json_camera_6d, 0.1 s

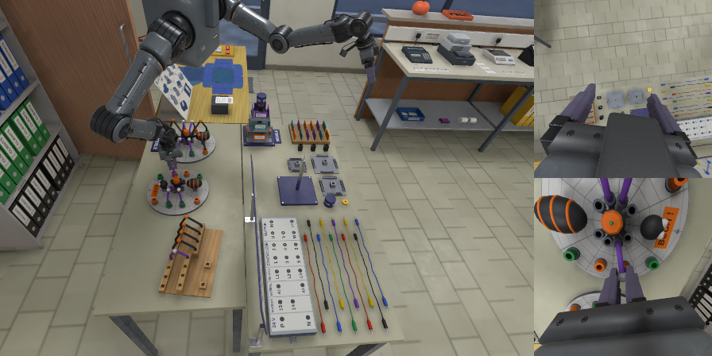R -466 -59 1410, -9 68 73, -92 22 -31, 14. L 443 -442 1208, 42 66 62, -21 74 -64, 94. Base. Camera 1133, 8 -68 -73
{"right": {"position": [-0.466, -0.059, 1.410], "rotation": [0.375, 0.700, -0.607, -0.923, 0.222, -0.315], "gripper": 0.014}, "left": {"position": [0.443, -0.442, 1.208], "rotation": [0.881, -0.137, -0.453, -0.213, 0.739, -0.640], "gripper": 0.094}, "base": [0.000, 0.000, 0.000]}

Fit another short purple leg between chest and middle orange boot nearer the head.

{"right": {"position": [-0.465, -0.055, 1.415], "rotation": [0.376, 0.699, -0.608, -0.923, 0.222, -0.315], "gripper": 0.000}, "left": {"position": [0.443, -0.442, 1.208], "rotation": [0.881, -0.137, -0.453, -0.213, 0.739, -0.640], "gripper": 0.094}, "base": [0.000, 0.000, 0.000]}
